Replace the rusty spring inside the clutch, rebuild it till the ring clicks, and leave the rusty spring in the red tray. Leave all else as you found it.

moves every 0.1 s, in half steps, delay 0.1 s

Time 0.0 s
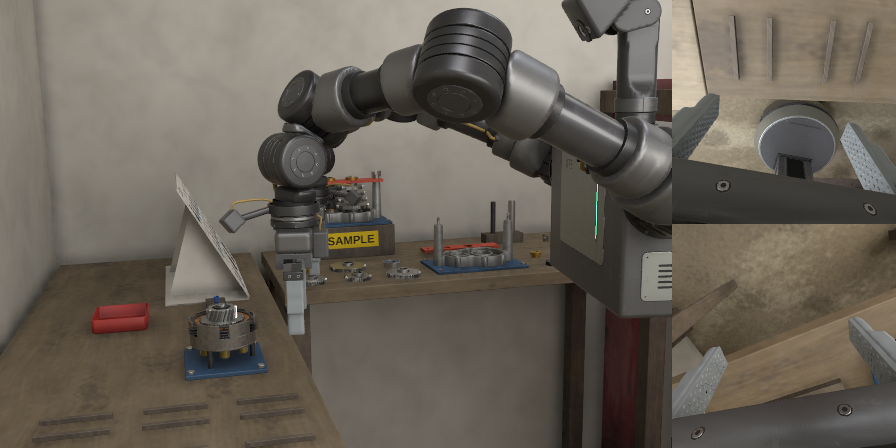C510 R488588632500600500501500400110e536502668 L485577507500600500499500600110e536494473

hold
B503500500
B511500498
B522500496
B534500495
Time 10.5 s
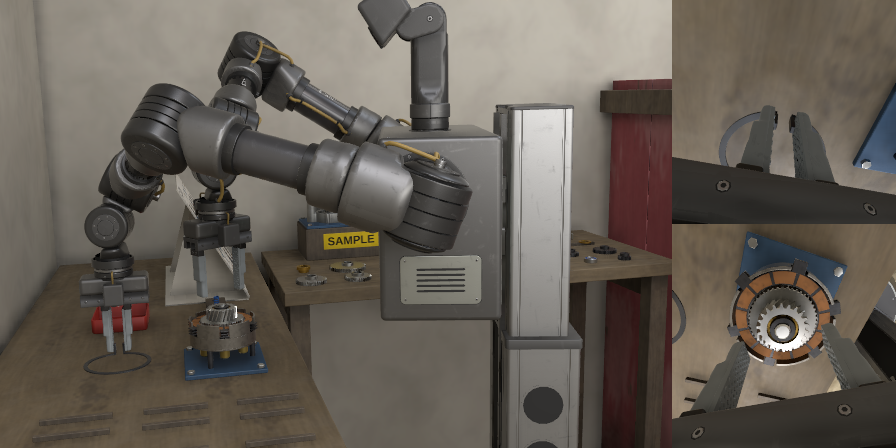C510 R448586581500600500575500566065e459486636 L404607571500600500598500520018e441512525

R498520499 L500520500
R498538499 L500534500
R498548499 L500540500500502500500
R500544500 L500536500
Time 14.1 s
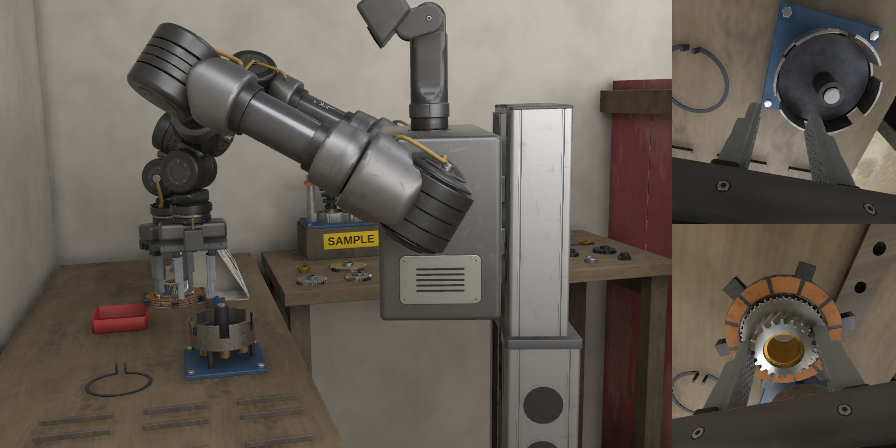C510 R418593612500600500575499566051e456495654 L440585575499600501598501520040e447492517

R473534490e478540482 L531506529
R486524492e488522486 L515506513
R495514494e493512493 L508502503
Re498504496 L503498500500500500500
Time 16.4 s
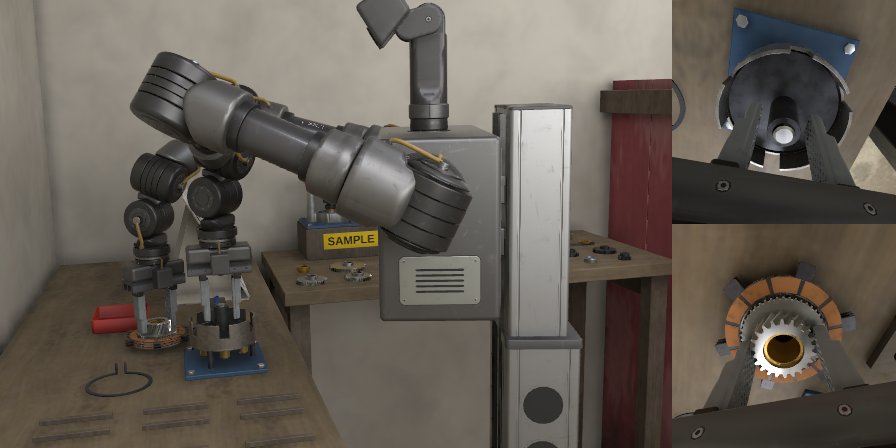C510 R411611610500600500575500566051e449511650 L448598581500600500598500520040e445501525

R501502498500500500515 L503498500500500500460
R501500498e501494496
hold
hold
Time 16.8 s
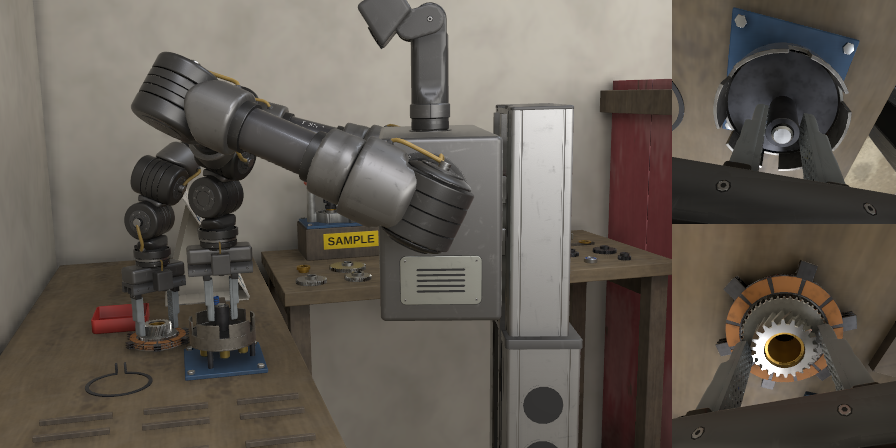C510 R411612610500600500575500566066e449511650 L448598581500600500598500520026e445501525

R502498501 L503498500
R502488501 L503488500
R503472500 L503476500
R505458496500498500500 L503454500
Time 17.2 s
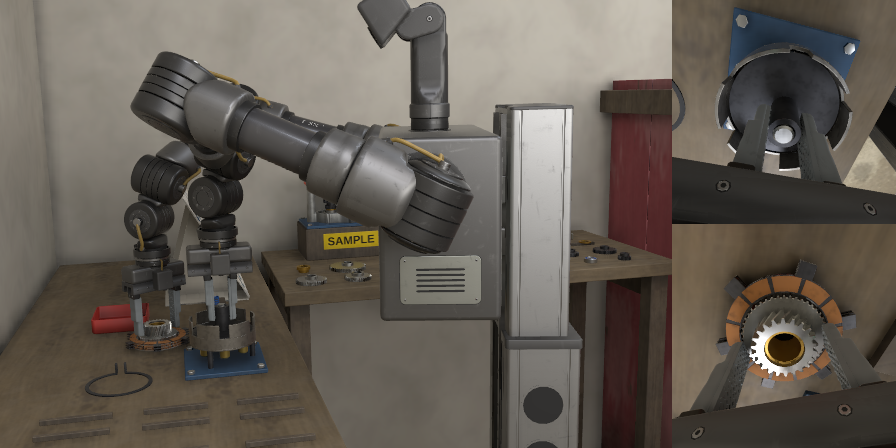C510 R411611610500600500575500566066e449510650 L448598581500600500598500520025e445500525

R510450493500492500500 L503440500
R523450482500482500500 L500438497
R534456470500470500500 L498446489
R542462462500464500500 L490460463
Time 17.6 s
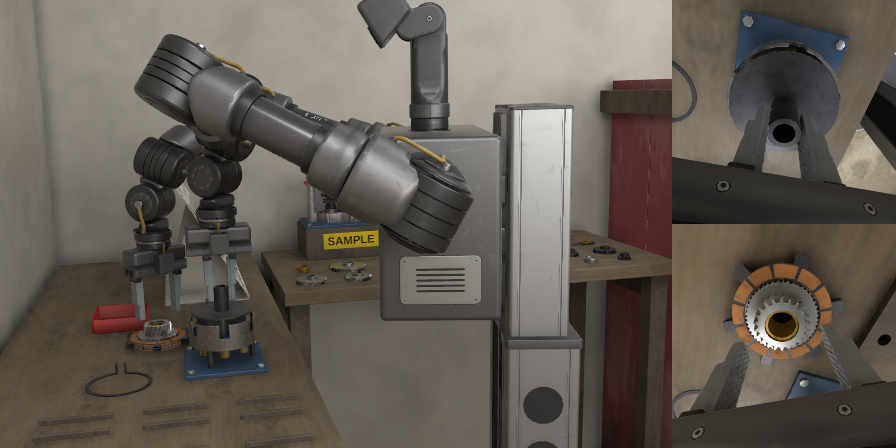C510 R413602609500600500571500571066e451504650 L448588581500600500598500520025e447494523

R545466458500460500500 L478472435
R545470458500460500500 L469482409e499482413
R545472458500458497500 L464488395e500484401
R545474458500460497500 L463490390e502490398
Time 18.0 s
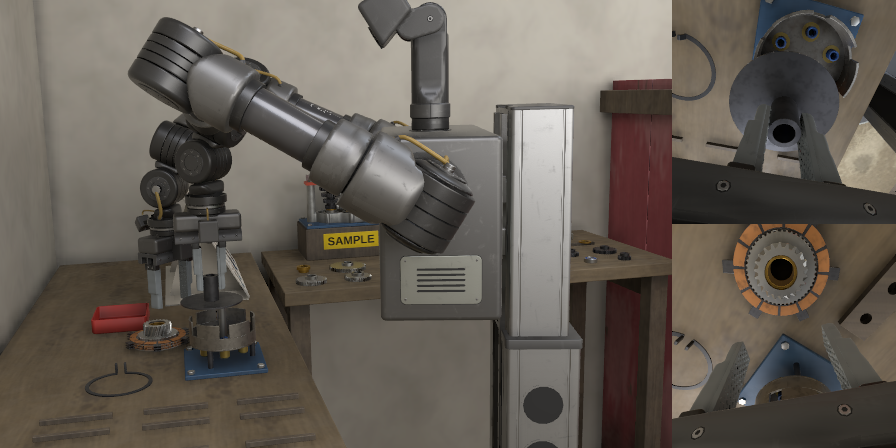C510 R422595601499600500549500587066e454497647 L444582570500600500598500520025e448490511

R545476458500460500500 L465494391e505498400
R545476458500460500500 L463496390e511500399
R545478461500460500500 L463496390e516502403
R545478461500460500500 L462494391e521502406
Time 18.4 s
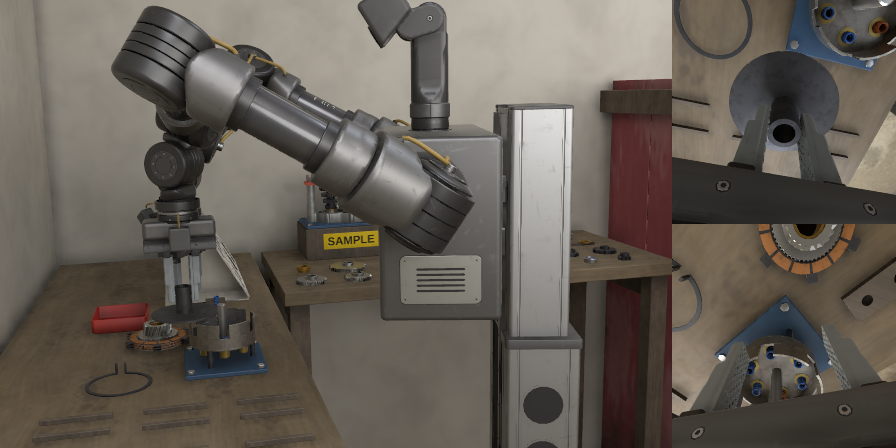C510 R431590592500600500523500597066e456491642 L437581547500600500598500520025e449489490

R545480461500460500500 L466496394e523506413
R544480460498460499500 L466498397e524508419
R541482463498464499500 L469498403e524508429
R531488473500472500500 L475498428e519506450
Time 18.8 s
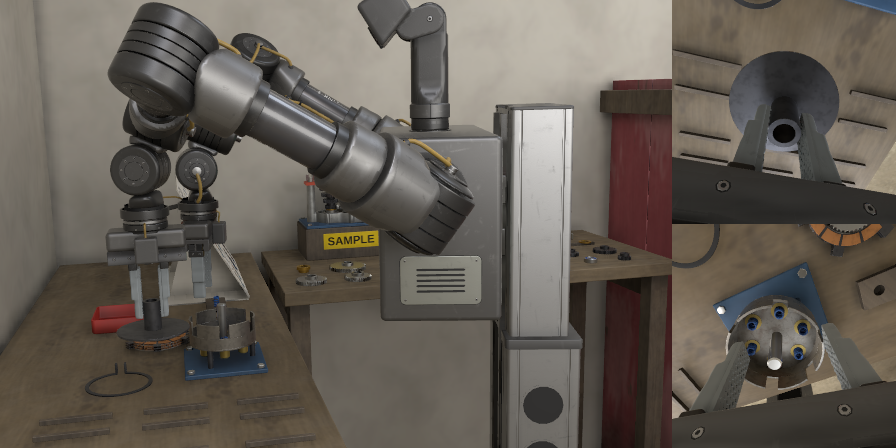C510 R440586584500600500495500600066e459487637 L429580526500600500598500520025e453490472

R519492484500482500500 L484498454e512504469
R509496494 L492498480
hold
R502500501500500500500
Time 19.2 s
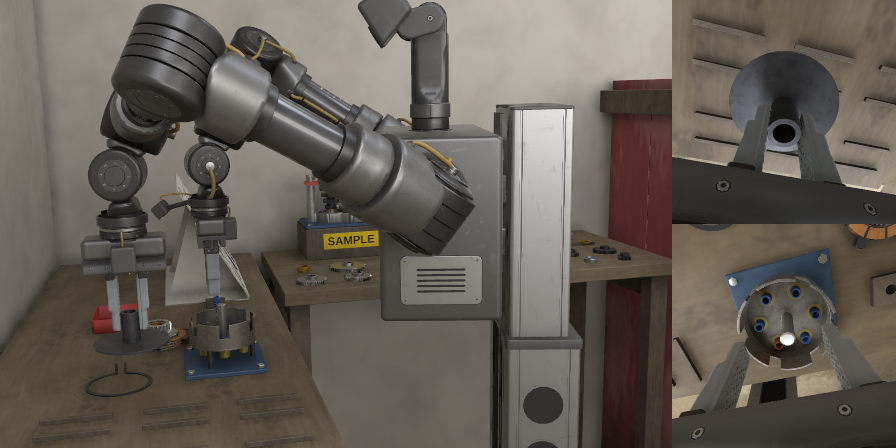C510 R445584580500600500480500598066e460484634 L426581514500600500598500520025e456492464

hold
hold
hold
hold
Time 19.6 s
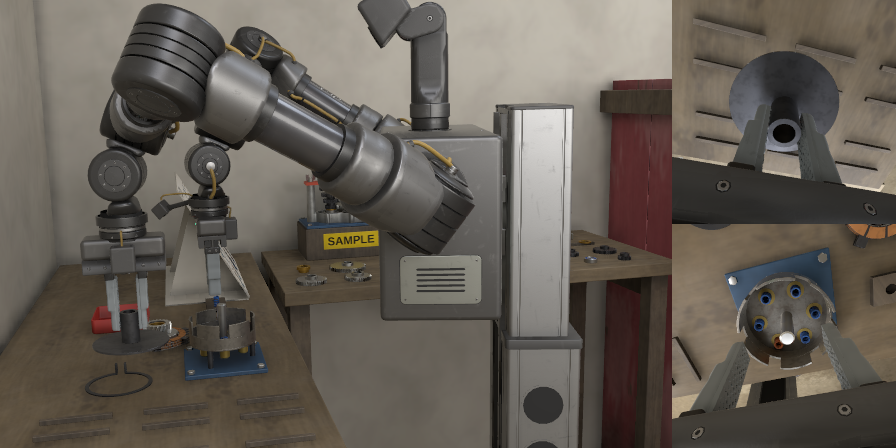C510 R445584580500600500480500598066e460484634 L426581514500600500598500520025e456492464

R499500502 L500498503
R499500502 L500498503
hold
hold
R503502500500504500460
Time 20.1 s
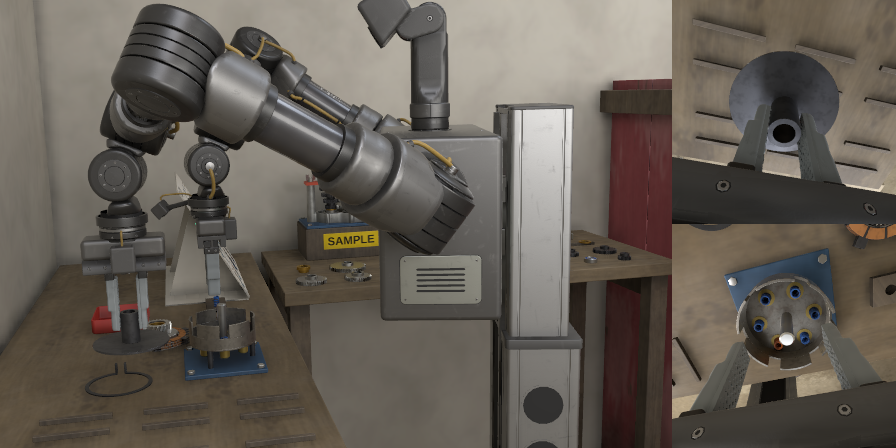C510 R444584580500600500480500598066e460484634 L425581515500600500598500520025e456492464

R507502500500508500460
R514504498500516500460e501498498
R520506497500524500461e500500497
R525508496500530500500e498504496
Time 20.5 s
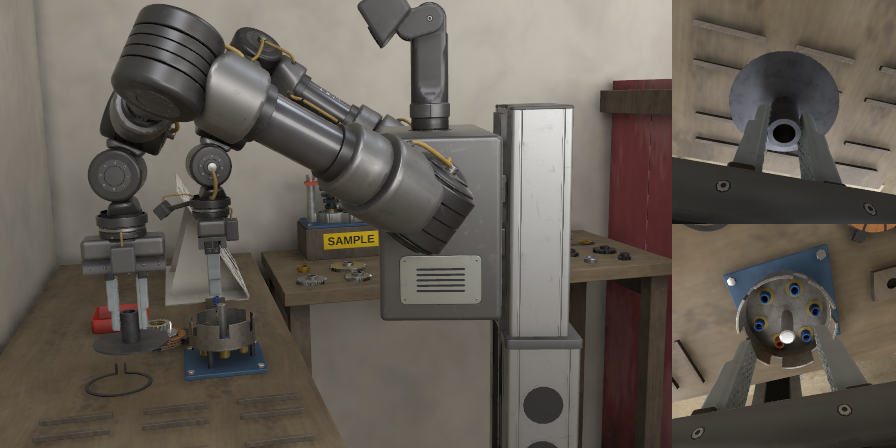C510 R446585580500600500486500599046e460484634 L425581515500600500598500520025e456492464

R525508496500534500500e497506498
R526508494500536500500
R528508495500536500500
R525508496500532500500
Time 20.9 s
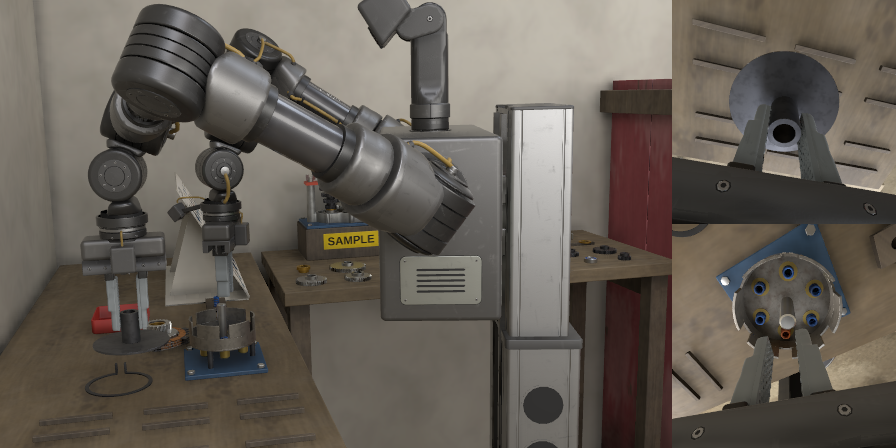C510 R450586579500600500509500600022e459485633 L425581515500600500598500520025e456492464

R521506498500528500500
R516506499500520500500
R511504498500514500500
hold
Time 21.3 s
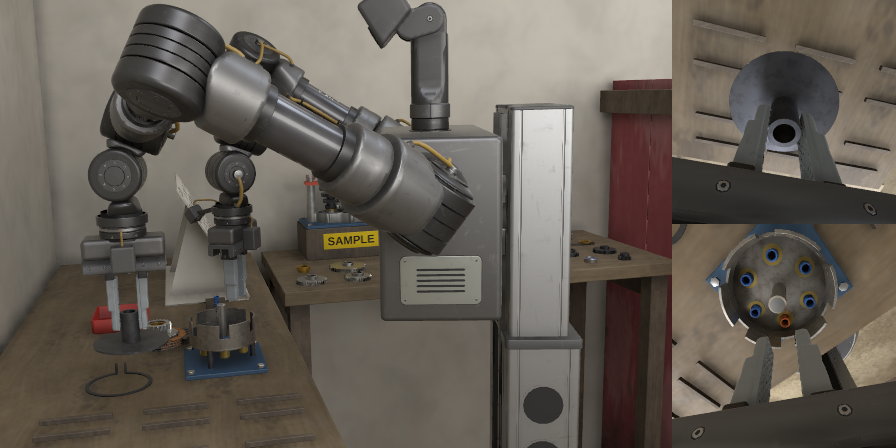C510 R455588579500600500529500596022e458487633 L425581515500600500598500520025e456492464

hold
hold
R503510500498500499500
R503524500498502499500
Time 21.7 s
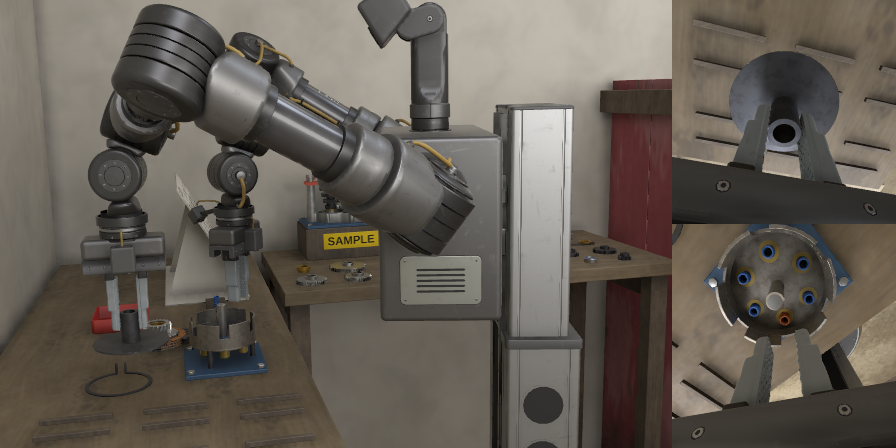C510 R455588578500600500532500595022e458487632 L425581515500600500598500520025e456492464

R503540500
R502552501
R502560501e480538480
R500560500
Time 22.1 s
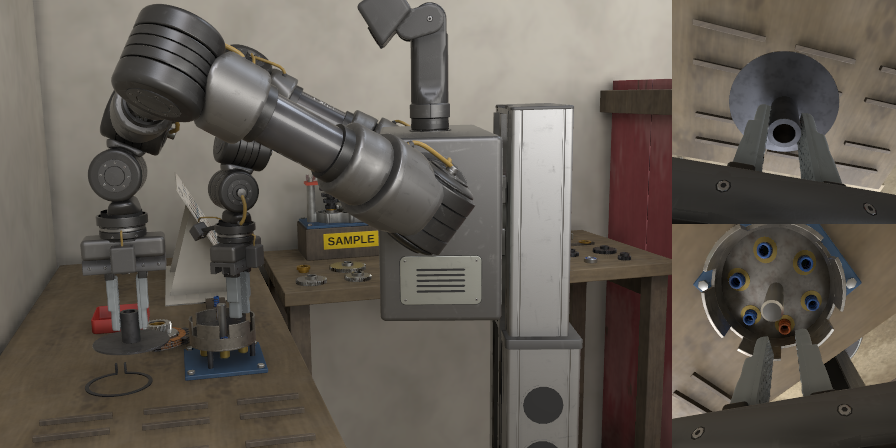C510 R456597578500600500532500595022e455492631 L425581515500600500598500520025e456492464

R500548500
R502534501
R502518501
hold
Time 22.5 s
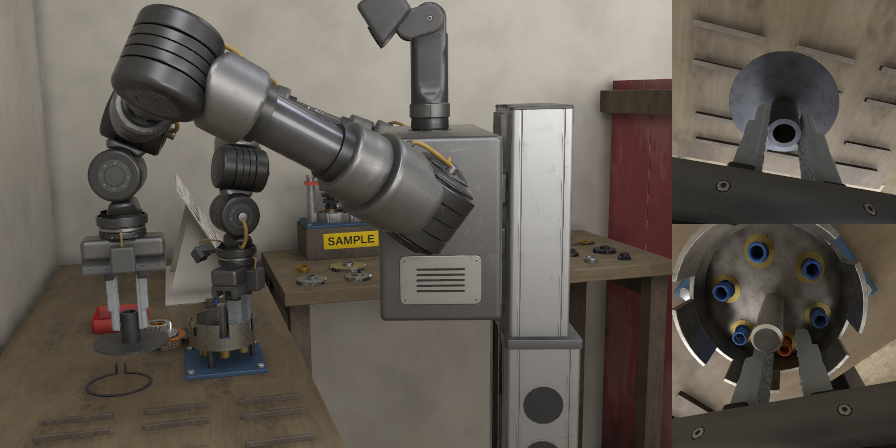C510 R456606578501600500532500595022e452499629 L425581515500600500598500520025e456492464

hold
R500498500500500500478
hold
hold
hold
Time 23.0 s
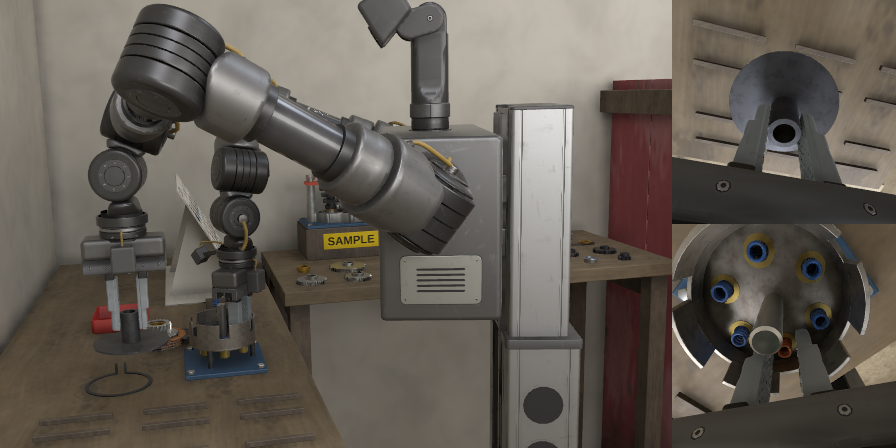C510 R456606578500600500532500595019e451500628 L425581515500600500598500520025e456492464

hold
hold
R501498498
R500488500
R500474500
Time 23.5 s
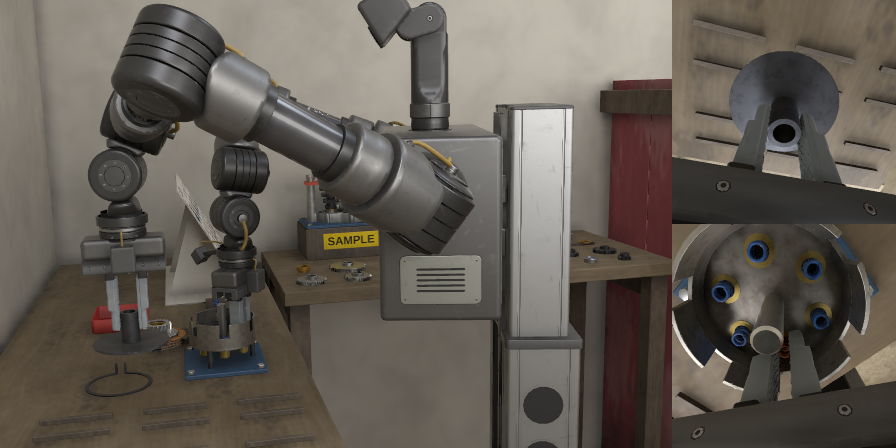C510 R456606578501600500532500595011e451500628 L425581515500600500598500520025e456492464

R502454501
R502436501
R500416503
R495408506500498500500e540434524
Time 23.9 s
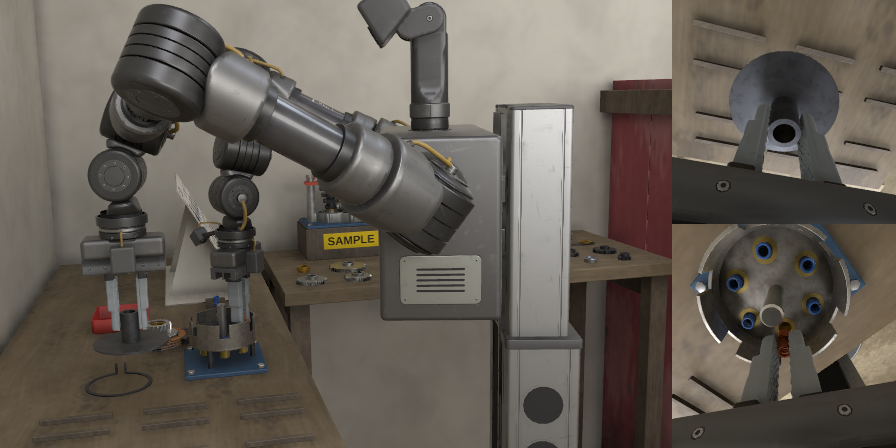C510 R456596578500600499532501595011e454494631 L425581515500600500598500520025e456492464

R479418522500490500500e538442532
R460438538501482498500
R438462559501472498500
R422482574500466500500
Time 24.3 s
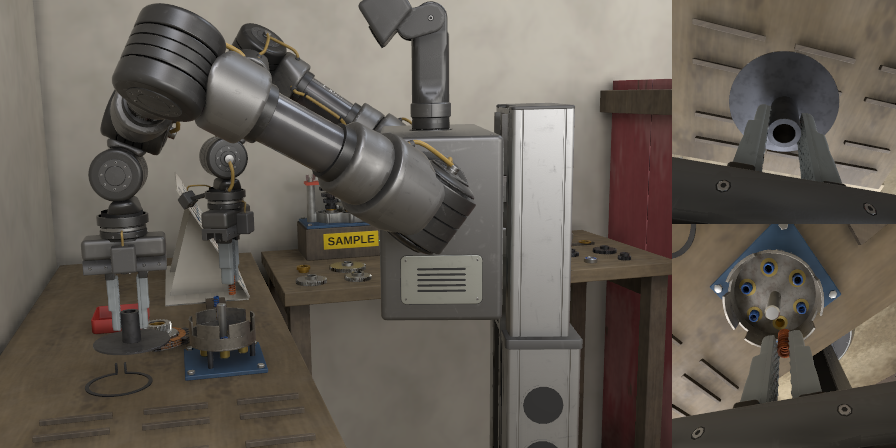C510 R450581584501600500524500597011e461483638 L426581515500600500598500520025e456492464

R416500582500462500500
R415510584500460500500
R416518582500460503500e497514535
R417522581500460503500e495518528
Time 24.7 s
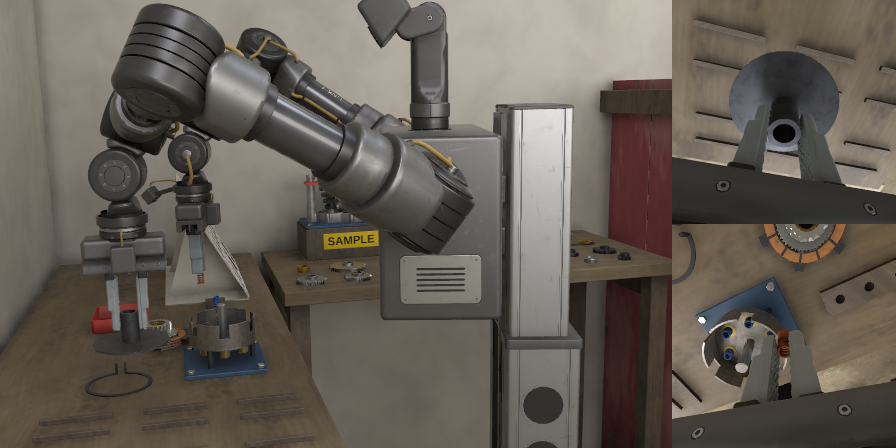C510 R433581600502600500498500600011e462484649 L425581515500600500598500520025e456492464

R415526580500460503500e487534532
R415530580500462500500e478550534
R417534581502462501500e474562533
R417534581500462503500e472564525
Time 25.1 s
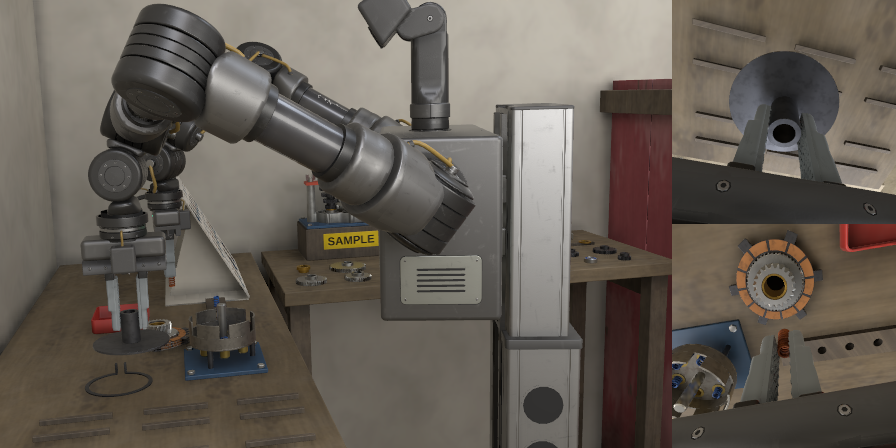C510 R416586616501600500471501596011e459490655 L426581515500600500598500520025e456492464

R418536579500460503500e473564517
R419536578502462501500e472562502
R423538573502464501500e473560490
R426538568502466501500e472560480
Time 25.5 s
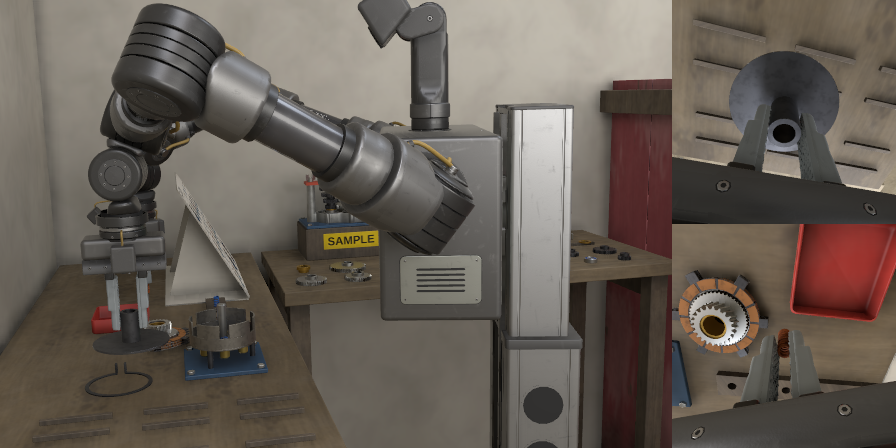C510 R400593632501600500447500585011e454503659 L425581515500600500598500520025e456492464

R443530552500474503500e476546478
R464520533499482502500e484530481
R483508513e493514490
R495502504
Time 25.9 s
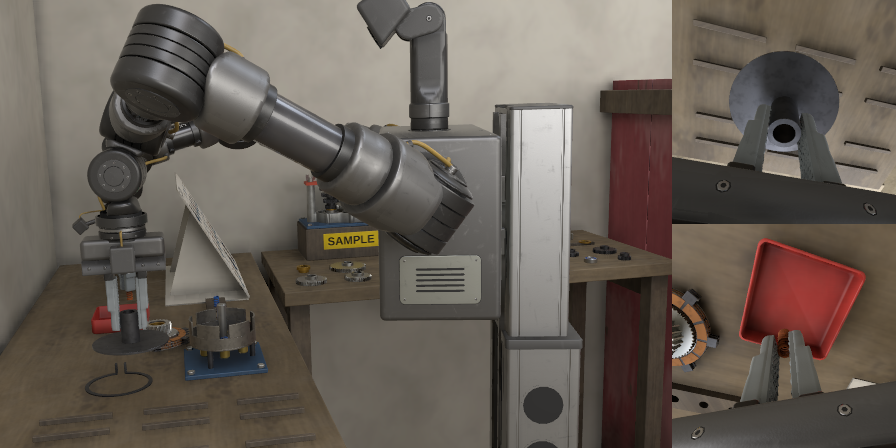C510 R389599642501600500434501575011e450512655 L425581515500600500598500520025e456492464

hold
hold
hold
hold
R502506501
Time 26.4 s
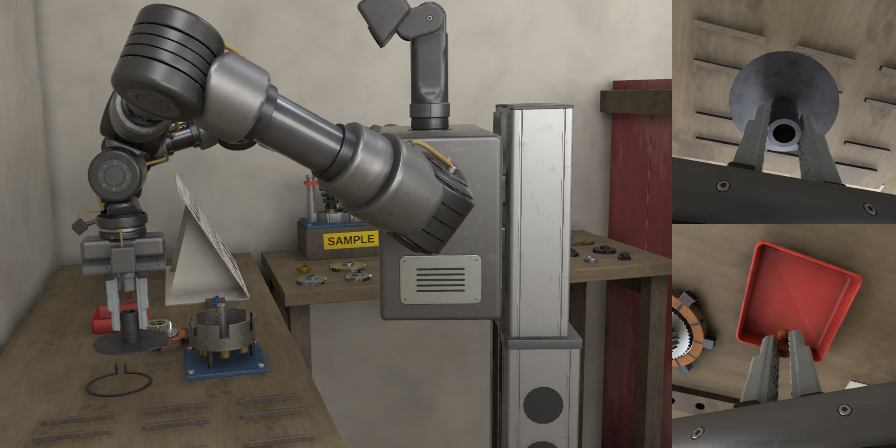C510 R389599642500600500434500575011e449513654 L425581515500600500598500520025e456492464

R500516503
R500530503e494530505
R500538503e492534504
R502544501e492534501
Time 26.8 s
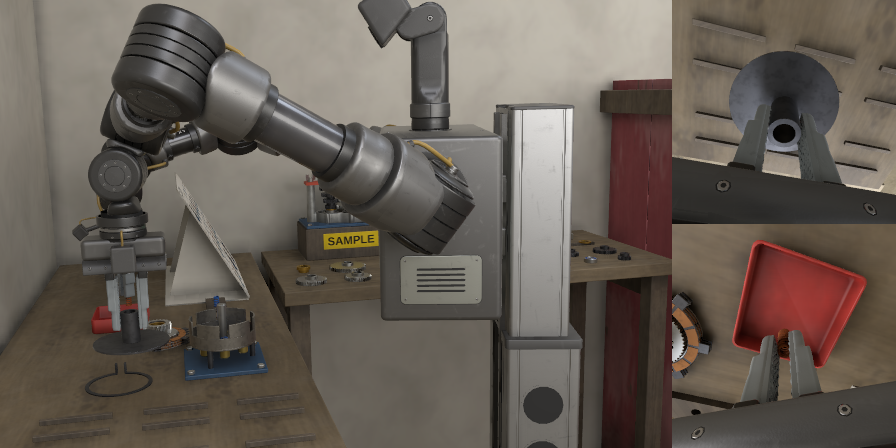C510 R389603642500600500434500575011e449516655 L426581515500600500598500520025e456492464

R500540500e494526501
R500532500e496522502
R502522501502500501511
hold
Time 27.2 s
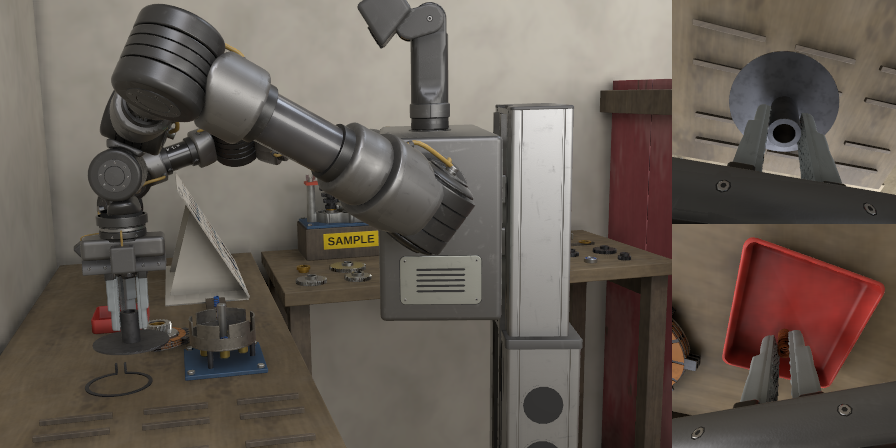C510 R389611642500600500434500575011e447522655 L425581515500600500598500520025e456492464

hold
R500500500
R500498500
R500488500
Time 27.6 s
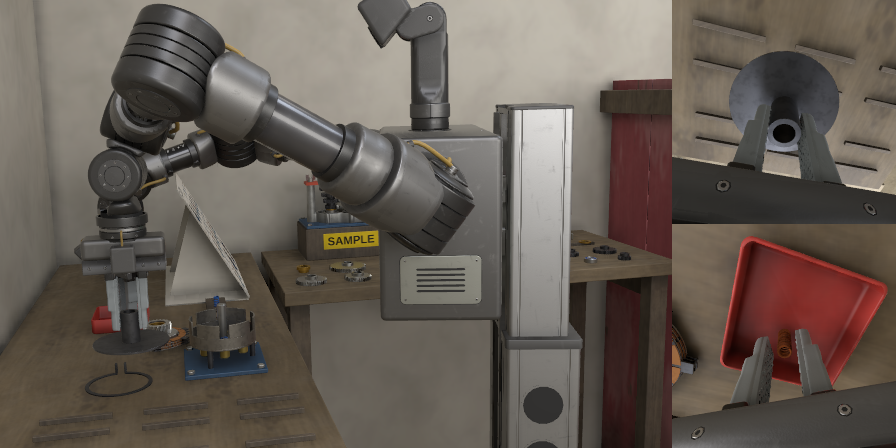C510 R389612642500600501434500575022e447522656 L425581515500600500598500520025e456492464

R503476500
R508468499500496500500
R518466496500492500500
R536472494500482500500
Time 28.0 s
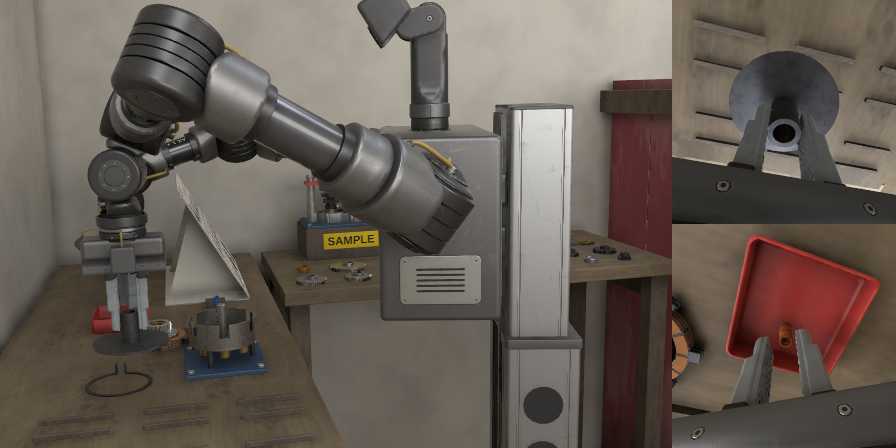C510 R390607642500600501432500574022e448519656 L425581515500600500598500520025e456492464

R553480494500474500500
R566486498498466499500
R569488503498464499500
R569490510498462499500
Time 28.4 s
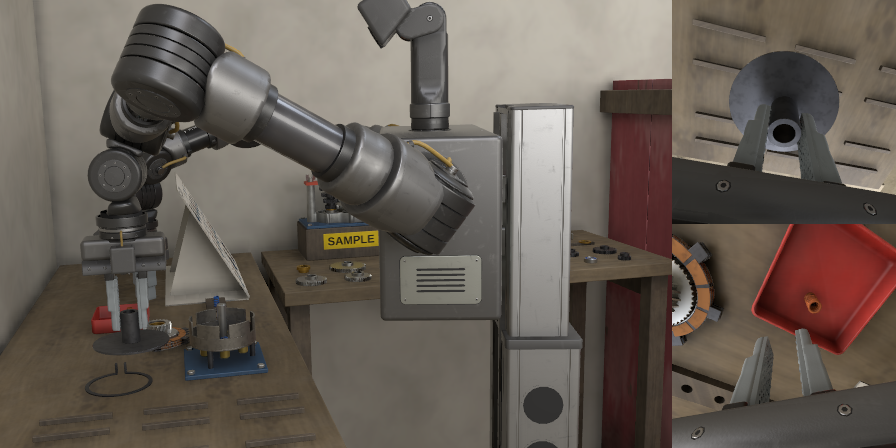C510 R401603641500600500419500559022e453513665 L425581515500600500598500520025e456492464

R566492515500462500500
R561492522500462500500
R560494526501462498500
R557494531500462497500
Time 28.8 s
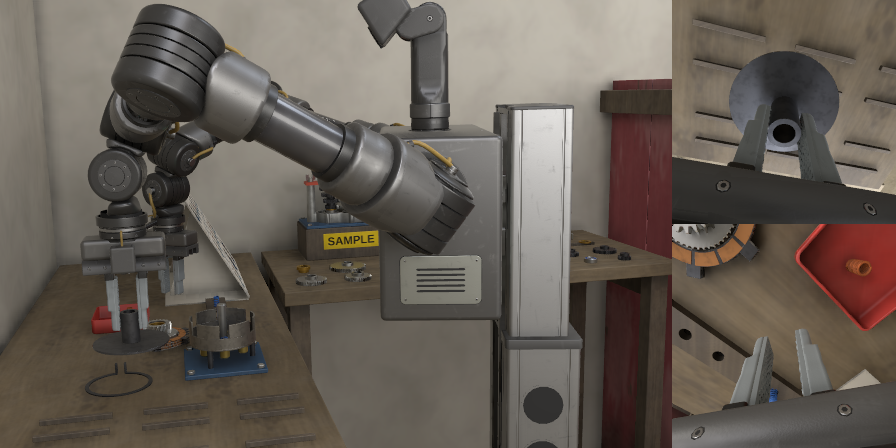C510 R414601645499600500407499536022e460508677 L425581515500600500598500520025e456492464

R555494537498462499500e539496555
R552494545500464500500e541506559
R549496548500464500500
R543496550501466498500
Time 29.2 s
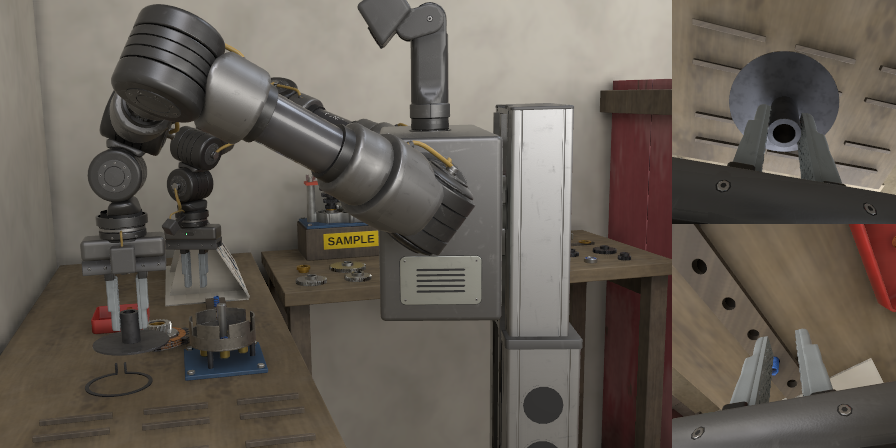C510 R425600653499600500401499510022e467507687 L426581515500600500598500520025e456492464

R537496551501468498500
R527498541500476500500
R518500530500484500500
R508500516
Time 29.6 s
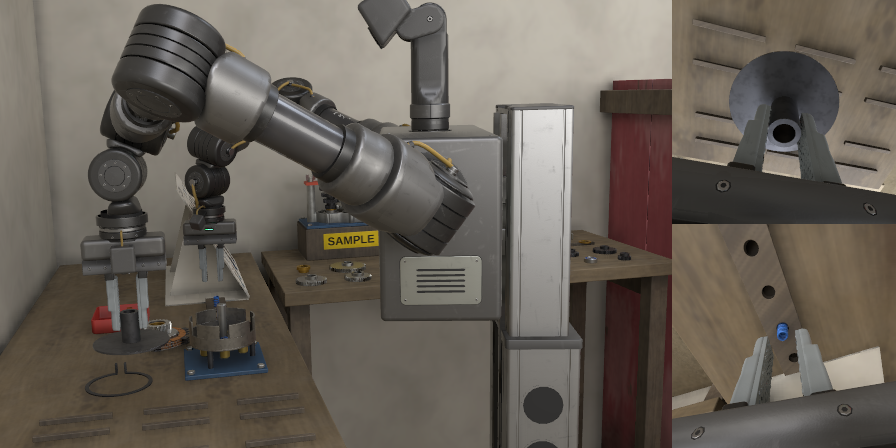C510 R431600662499600500401499490022e475507696 L426581515500600500598500520025e456492464

hold
L500498500
hold
hold
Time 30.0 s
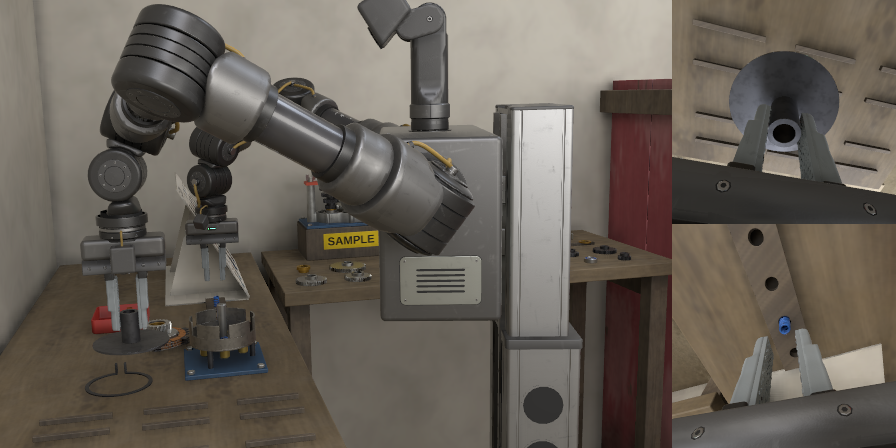C510 R432600663500600501401500488022e477507698 L425581515500600500598500520025e456492464

R500506500
R499514502
R500528503
R500538503498498499500
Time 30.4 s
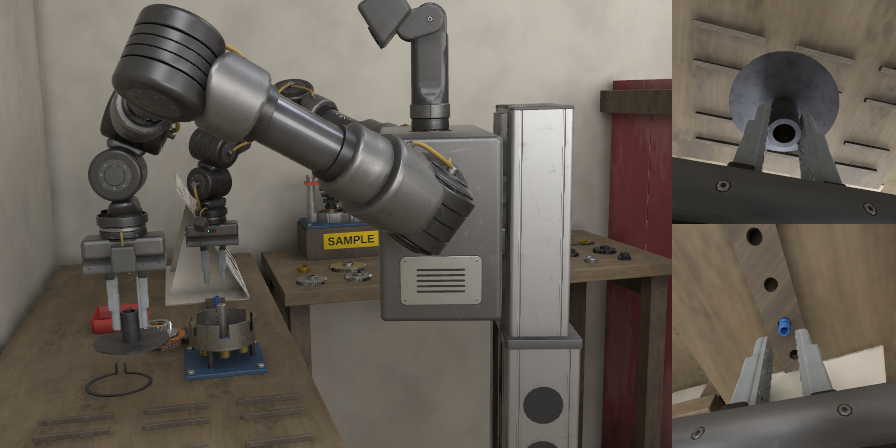C510 R432602663500600501401500488022e476508698 L425581515500600500598500520025e456492464

R500542503e491542509
R502542501500500500500
R500534500
R500522500
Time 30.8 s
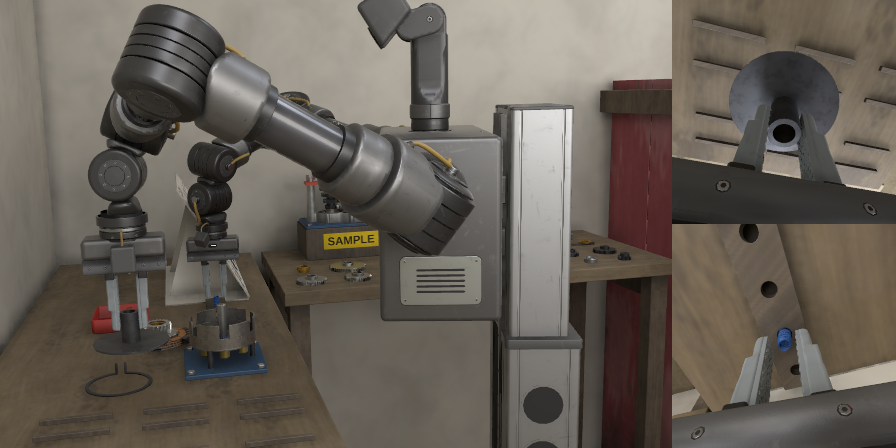C510 R432610664501600500401501487022e474515699 L425581515500600500598500520025e456492464

hold
R501502498
hold
R500500500500500500478
hold
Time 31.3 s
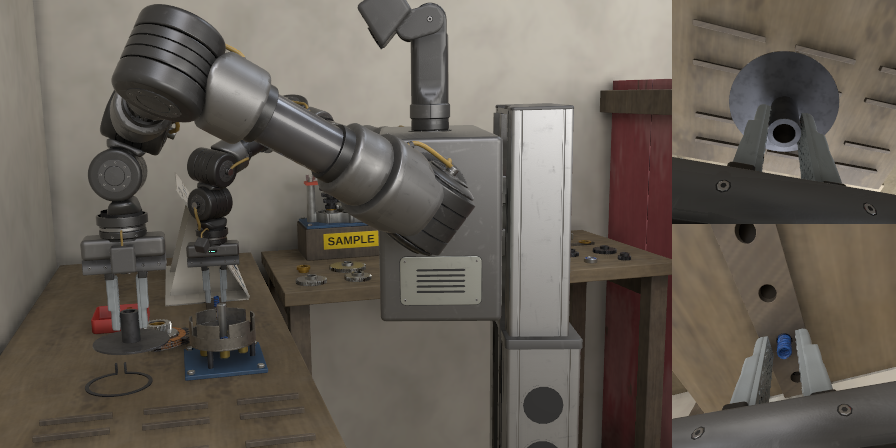C510 R432612664500600500401500488022e474516699 L425581515500600500598500520025e456492464

hold
hold
hold
hold
R502494501
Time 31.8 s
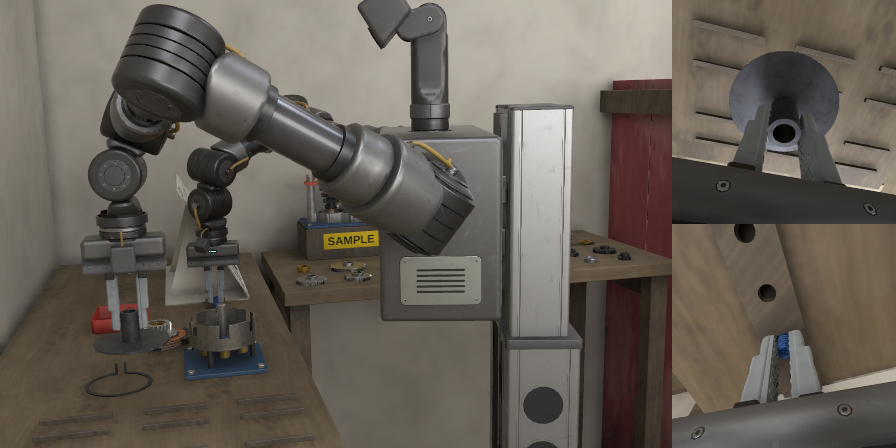C510 R431612664500600500401500488011e474516699 L425581515500600500598500520025e456492464

R502482501
R501466498
R502450497
R504442488500508500500
